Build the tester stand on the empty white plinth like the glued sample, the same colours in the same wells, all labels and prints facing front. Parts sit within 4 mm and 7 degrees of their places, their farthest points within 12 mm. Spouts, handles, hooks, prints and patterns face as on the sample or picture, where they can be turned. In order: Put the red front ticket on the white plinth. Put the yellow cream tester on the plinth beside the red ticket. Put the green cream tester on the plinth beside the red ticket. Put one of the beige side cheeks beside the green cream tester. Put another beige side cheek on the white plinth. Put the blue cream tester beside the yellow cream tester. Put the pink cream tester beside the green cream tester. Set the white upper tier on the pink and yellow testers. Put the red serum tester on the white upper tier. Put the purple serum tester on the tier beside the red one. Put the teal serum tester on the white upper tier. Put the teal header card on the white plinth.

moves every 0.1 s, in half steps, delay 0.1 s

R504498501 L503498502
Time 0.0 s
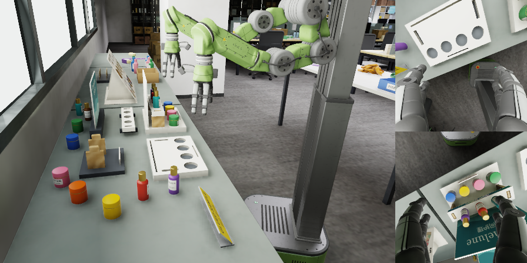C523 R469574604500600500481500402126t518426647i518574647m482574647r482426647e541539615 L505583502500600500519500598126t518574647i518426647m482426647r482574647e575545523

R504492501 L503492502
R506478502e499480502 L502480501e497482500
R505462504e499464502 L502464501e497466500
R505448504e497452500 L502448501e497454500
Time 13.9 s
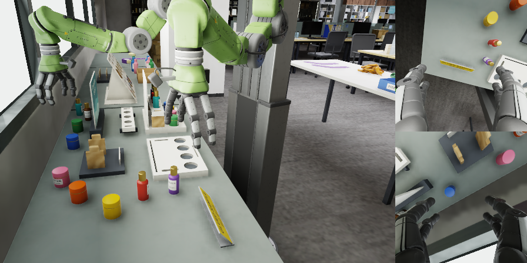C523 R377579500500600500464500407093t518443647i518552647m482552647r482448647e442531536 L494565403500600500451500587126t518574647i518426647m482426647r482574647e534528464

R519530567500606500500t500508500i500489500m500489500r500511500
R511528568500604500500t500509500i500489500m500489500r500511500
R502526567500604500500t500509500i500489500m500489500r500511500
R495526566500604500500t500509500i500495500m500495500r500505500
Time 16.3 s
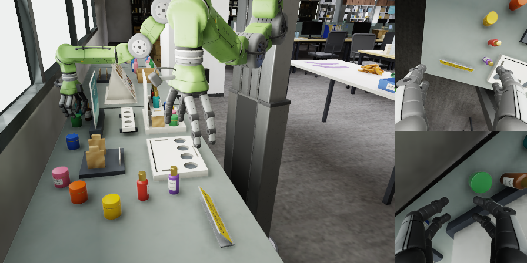C523 R364613555501600500535500594045t518469647i518530647m482530647r482470647e440539563 L494565403500600500451500587126t518574647i518426647m482426647r482574647e534528464

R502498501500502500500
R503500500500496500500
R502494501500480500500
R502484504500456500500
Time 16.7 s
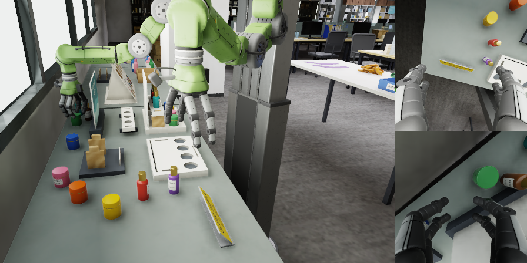C523 R364613556501600500532500595045t518469647i518530647m482530647r482470647e440539563 L494565403500600500451500587126t518574647i518426647m482426647r482574647e534528464

R500476507500428500500
R500476510500408500500
R498478513500398500500
R497482518500394500500
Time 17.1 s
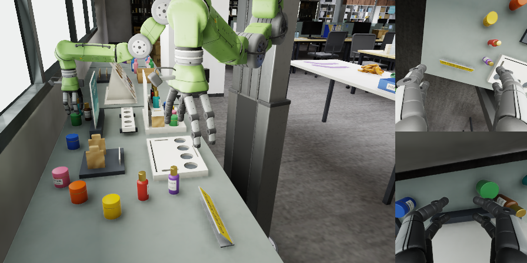C523 R363608557500600501469499595045t518469647i518530647m482530647r482470647e440539563 L494565403500600500451500587126t518574647i518426647m482426647r482574647e534528464

R496484519500394500500
R497490518498394499500
R495492516498394499500
R494496518500392500500
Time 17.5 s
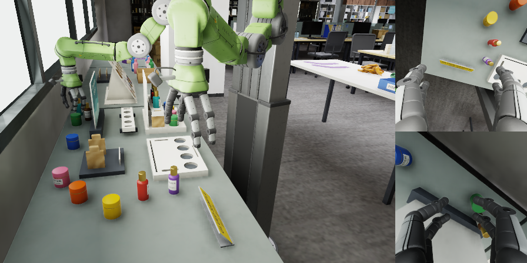C523 R362606561500600500412500547045t518469647i518530647m482530647r482470647e439539565 L494565403500600500451500587126t518574647i518426647m482426647r482574647e534528464

R493498520499392502500
R494502518499394502500
R494504518500394500500
R494506518500394500500
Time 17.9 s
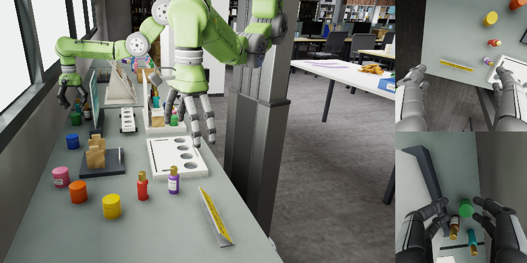C523 R360607565500600500404500472045t518469647i518530647m482530647r482470647e437537567 L494565403500600500451500587126t518574647i518426647m482426647r482574647e534528464

R494510518500394500500
R496514515500394500500
R497516510499398502500
R498518509499410502500
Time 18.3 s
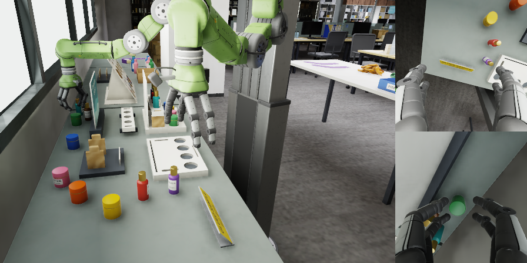C523 R358610568500600500449500414045t518469647i518530647m482530647r482470647e435535568 L494565403500600500451500587126t518574647i518426647m482426647r482574647e534528464

R501516506500432500500
R500510503502454501500
R503506500502472501500
R503504500500484500500
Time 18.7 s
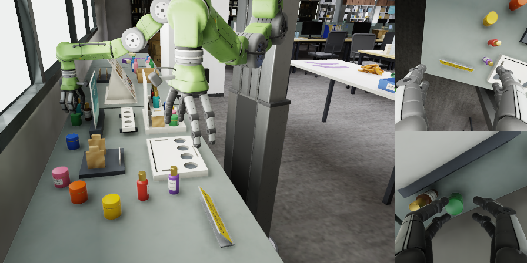C523 R358613569500600500483500401045t518469647i518530647m482530647r482470647e434533568 L494565403500600500451500587126t518574647i518426647m482426647r482574647e534528464

R504502501500490500500
hold
R503498500
hold
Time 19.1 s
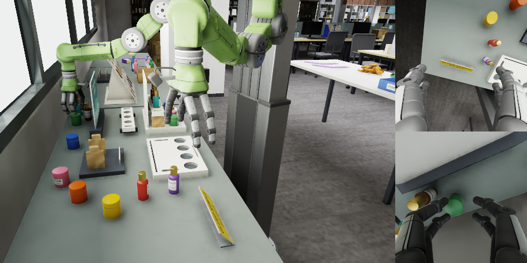C523 R358613569500600500489500401045t518469647i518530647m482530647r482470647e434533568 L494565403500600500451500587126t518574647i518426647m482426647r482574647e534528464

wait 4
R503494500
R502492497
hold
hold
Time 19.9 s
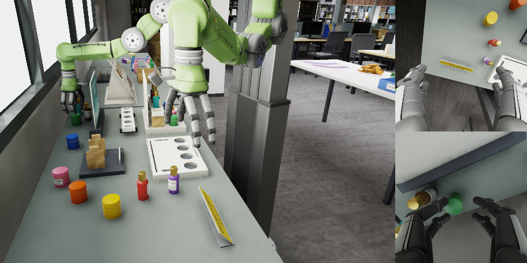C523 R358613569500600500489500401045t518469647i518530647m482530647r482470647e434533568 L494565403500600500451500587126t518574647i518426647m482426647r482574647e534528464

L500500503t500499500i500501500m500501500r500499500
L489504512t500494500i500506500m500506500r500494500
L472510524t500488500i500512500m500512500r500488500
L452520541500508500500t500489500i500512500m500512500r500489500
